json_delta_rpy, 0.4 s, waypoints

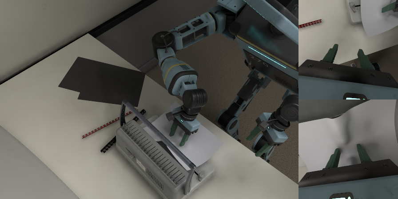R 596 -85 792, 33 -4 -94, -11 -99 0, 50. L 477 176 893, 37 -21 -90, -49 -87 0, 60. Camera 1242 394 1988, -46 -45 -77, -70 71 0

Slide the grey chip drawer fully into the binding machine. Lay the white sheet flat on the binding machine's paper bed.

{"right": {"position": {"x": -0.6, "y": 0.4, "z": -10.9}, "rotation": {"roll": -0.3, "pitch": 0.8, "yaw": 0.0}, "grip": 0.53}, "left": {"position": {"x": 1.3, "y": 0.2, "z": -0.5}, "rotation": {"roll": 0.0, "pitch": 0.1, "yaw": 0.0}}}
